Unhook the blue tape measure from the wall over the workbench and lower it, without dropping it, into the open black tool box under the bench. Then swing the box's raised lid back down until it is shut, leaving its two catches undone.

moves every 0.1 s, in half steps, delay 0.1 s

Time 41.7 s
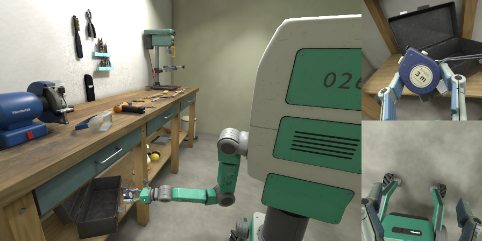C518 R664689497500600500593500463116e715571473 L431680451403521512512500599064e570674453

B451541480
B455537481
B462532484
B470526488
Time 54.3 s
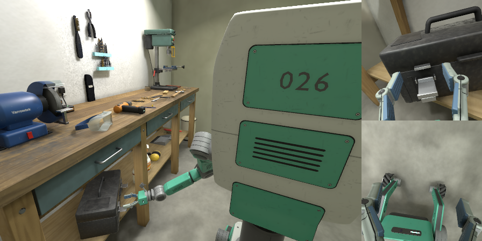C518 R640689477500600500590500456116e687570447 L425703466403513477477500597082e549651484

L567460501500516500500
L547470498500512500500
L523484498
hold
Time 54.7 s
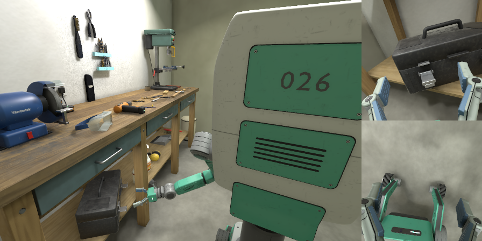C518 R640689477500600500590500456116e687570447 L439695467402514488488500599110e568650475

L500498500
hold
hold
hold
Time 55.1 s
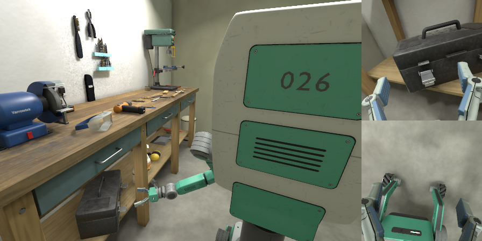C518 R640689477500600500590500456116e686570447 L440695467402514489489500599110e569650475

hold
hold
hold
hold
